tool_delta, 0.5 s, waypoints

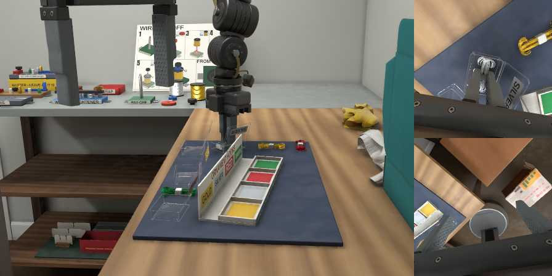R -86 70 459, 0 100 0, -64 0 -77, 110. L 44 310 1079, 0 100 0, 61 0 -79, 11. Camera 1138, -1 27 96, 100 2 0

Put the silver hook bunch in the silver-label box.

R500500500 L499500504500500500515
